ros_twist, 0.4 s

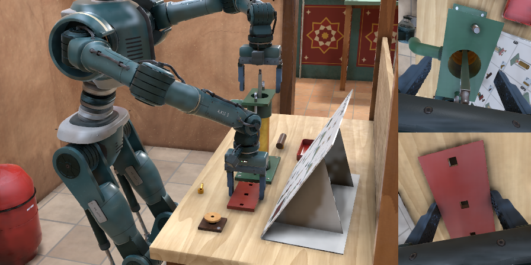R 492 -189 16, 0 0 -100, -100 1 0, 74. L 491 -6 265, 0 0 -100, 100 0 0, 94. Base. Camera 744 -1389 681, -28 89 -37, 96 29 -3

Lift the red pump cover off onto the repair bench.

right_twist: {linear: {x: -0.001, y: -0.001, z: -0.011}, angular: {x: 0.00, y: 0.00, z: 0.00}}
right_gripper: {position: 0.063}
left_twist: {linear: {x: -0.001, y: 0.000, z: -0.038}, angular: {x: 0.00, y: 0.00, z: 0.00}}
left_gripper: {position: 0.094}
cmd_vel: {linear: {x: 0.000, y: 0.000}, angular: {z: 0.000}}
